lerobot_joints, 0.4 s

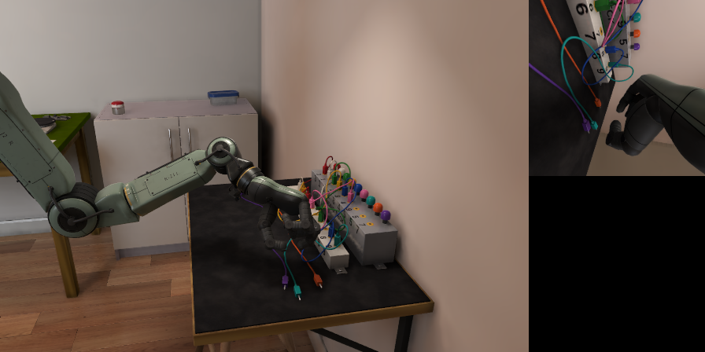R joints 2 19 95 -46 -71 -10, 682 -199 73, -7 -75 -66, 98 -17 8, 10, tips 22 36 129, 23 77 130, 8 53 90, -14 49 80. Torso joints 538. Base. Camera 443 -872 529, 24 90 -38, 97 -25 0
{"j1.pos": 2.1, "j2.pos": 18.9, "j3.pos": 94.6, "j4.pos": -45.9, "j5.pos": -71.3, "j6.pos": -9.8, "grip.pos": 9, "thumb_x.pos": 22.4, "thumb_y.pos": 35.9, "thumb_z.pos": 128.5, "index_x.pos": 23.5, "index_y.pos": 76.9, "index_z.pos": 130.4, "middle_x.pos": 8.1, "middle_y.pos": 52.9, "middle_z.pos": 90.2, "ring_x.pos": -13.6, "ring_y.pos": 48.6, "ring_z.pos": 79.7, "t1.pos": 537.6, "forward.pos": 0.0, "left.pos": 0.0, "turn_left.pos": 0.0}

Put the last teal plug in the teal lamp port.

{"j1.pos": 2.7, "j2.pos": 23.2, "j3.pos": 85.3, "j4.pos": -50.0, "j5.pos": -75.6, "j6.pos": -2.1, "grip.pos": 8, "thumb_x.pos": 22.3, "thumb_y.pos": 36.1, "thumb_z.pos": 128.5, "index_x.pos": 23.5, "index_y.pos": 76.6, "index_z.pos": 131.2, "middle_x.pos": 8.0, "middle_y.pos": 52.7, "middle_z.pos": 90.6, "ring_x.pos": -13.6, "ring_y.pos": 48.6, "ring_z.pos": 79.8, "t1.pos": 537.6, "forward.pos": 0.0, "left.pos": 0.0, "turn_left.pos": 0.0}
